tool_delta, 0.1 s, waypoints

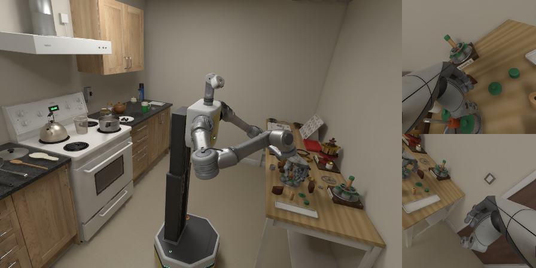R 482 529 852, 0 100 0, 100 0 2, 33, tips 15 26 134, 25 75 135, 7 75 135, -11 43 71. L 793 817 1335, 0 100 1, -99 0 13, 32, tips 15 -26 134, 25 -75 136, 7 -75 135, -11 -43 71. Base. Camera 1772, 3 37 93, 100 -9 0

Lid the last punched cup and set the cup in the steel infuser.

R499500500500500500499t500500500i500500500m500500500r500500500 L560470559500501547500t500500500r500500500 B500500500
